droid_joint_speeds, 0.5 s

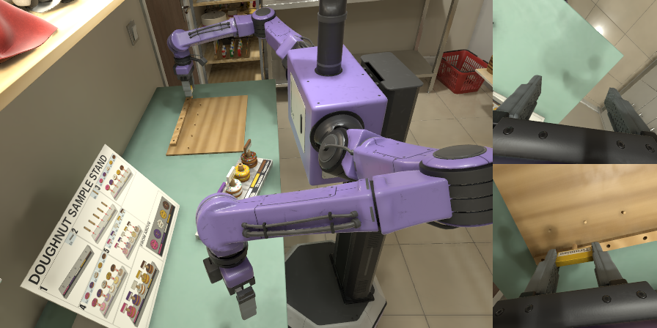R joints 131 76 43 85 -49 -101 47, 489 -523 119, 1 -1 -100, 18 98 -1, 49. L joints 31 125 146 127 89 89 -172, 334 440 171, 0 0 -100, -34 94 0, 94. Torso joints 777. Base. Camera 283 779 780, 0 -76 -65, -99 8 -10

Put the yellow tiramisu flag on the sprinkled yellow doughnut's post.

[0.28, 0.05, -0.08, 0.76, 0.06, -0.12, 0.89, 0.55, 0.00, 0.00, 0.00, 0.00, 0.00, 0.00, 0.00, 0.00, 0.000, 0.000, 0.000, 0.000]
